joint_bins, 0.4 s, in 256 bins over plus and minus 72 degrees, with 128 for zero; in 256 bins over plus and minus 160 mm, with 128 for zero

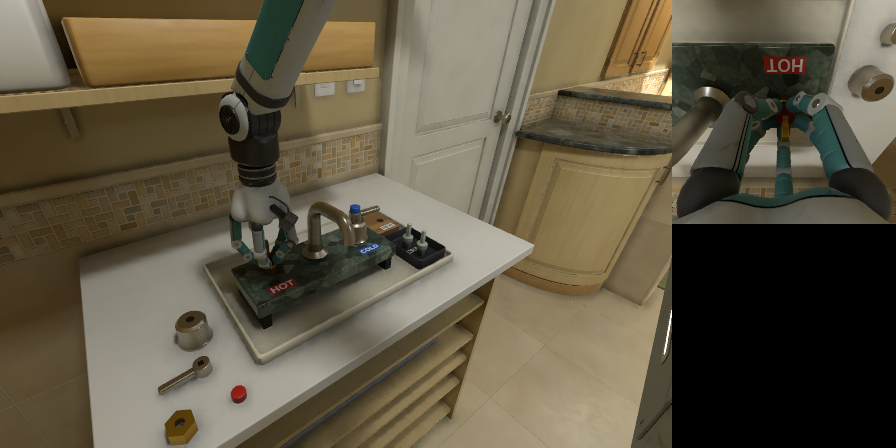R joints -8 54 87 0 38 -19, 647 80 109, 0 0 -100, 89 45 0, 20, tips 0 -17 146, 17 -6 147, 12 15 146, -11 14 146, -15 -6 146. Torso joints 861. Base. Camera 205 346 469, 61 -61 -51, -71 -71 0

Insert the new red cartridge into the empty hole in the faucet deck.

128 125 130 128 128 128 40 128 125 128 132 127 128 130 131 127 126 131 127 125 127 127 128 128 128 128
